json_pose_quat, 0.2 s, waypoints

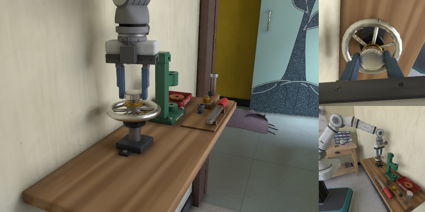R 700 0 136, 0 1 -100, -80 -61 -1, 43. Camera 214 382 314, 68 -66 -32, -69 -72 0
{"arm": {"position": [0.700, 0.000, 0.136], "rotation": [0.006, -0.896, 0.444, 0.002], "gripper": 0.043}}

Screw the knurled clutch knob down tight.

{"arm": {"position": [0.701, 0.000, 0.135], "rotation": [0.005, -0.769, 0.639, 0.002], "gripper": 0.033}}
